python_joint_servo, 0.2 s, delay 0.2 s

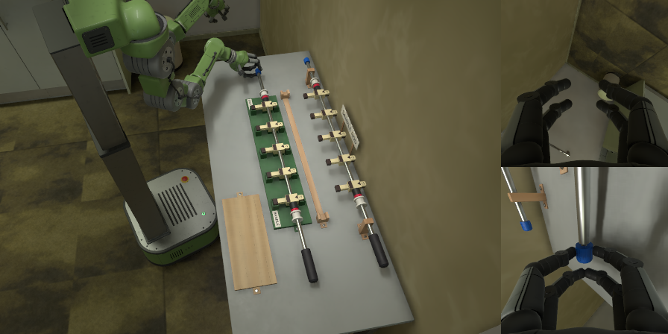R joints -44 7 27 57 118 74 49, 596 92 49, 74 -10 -66, -63 22 -74, 20, tips 18 -18 146, 18 18 147, -18 6 142, -18 -6 142. L joints 21 12 20 74 132 90 139, 601 490 100, 35 51 -79, -91 0 -40, 41, tips 18 28 147, 18 -28 147, -18 -28 146, -18 28 147. Torso joints 795. Base. Camera -82 -1095 1231, 27 50 -82, 87 -49 -1
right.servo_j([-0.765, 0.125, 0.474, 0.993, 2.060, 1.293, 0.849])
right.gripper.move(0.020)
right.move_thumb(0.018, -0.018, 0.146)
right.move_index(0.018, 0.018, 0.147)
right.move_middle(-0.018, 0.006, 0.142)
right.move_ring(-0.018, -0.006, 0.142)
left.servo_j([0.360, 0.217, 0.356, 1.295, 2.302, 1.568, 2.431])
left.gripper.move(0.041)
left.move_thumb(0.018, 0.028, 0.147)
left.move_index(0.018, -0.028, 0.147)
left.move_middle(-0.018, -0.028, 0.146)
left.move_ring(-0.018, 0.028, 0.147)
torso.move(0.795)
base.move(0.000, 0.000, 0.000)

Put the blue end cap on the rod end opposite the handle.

right.servo_j([-0.766, 0.125, 0.475, 0.991, 2.054, 1.301, 0.846])
right.gripper.move(0.029)
right.move_thumb(0.018, -0.024, 0.146)
right.move_index(0.018, 0.024, 0.146)
right.move_middle(-0.018, 0.014, 0.143)
right.move_ring(-0.018, -0.014, 0.143)
left.servo_j([0.361, 0.221, 0.354, 1.291, 2.305, 1.565, 2.432])
left.move_thumb(0.018, 0.029, 0.147)
left.move_middle(-0.018, -0.028, 0.147)
base.move(0.000, 0.000, -0.001)
